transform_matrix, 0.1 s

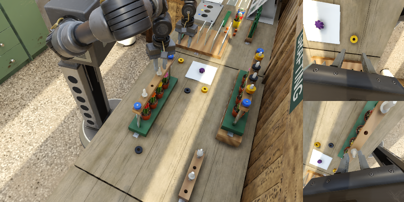R 406 -124 224, 0 0 -100, -82 -58 0, 28. L 459 218 121, 0 0 -100, -97 25 0, 48. Camera 569 -797 847, -18 60 -78, 96 29 0
right matrix: 0.578 -0.816 0.000 0.406 -0.816 -0.578 0.002 -0.124 -0.002 -0.001 -1.000 0.224; gripper: 0.028
left matrix: -0.249 -0.969 -0.005 0.459 -0.969 0.249 0.001 0.218 0.000 0.005 -1.000 0.121; gripper: 0.048

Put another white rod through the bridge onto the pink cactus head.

right matrix: 0.578 -0.816 -0.001 0.427 -0.816 -0.578 0.003 -0.149 -0.002 -0.001 -1.000 0.237
left matrix: -0.248 -0.969 -0.004 0.459 -0.969 0.248 0.002 0.218 -0.001 0.005 -1.000 0.121
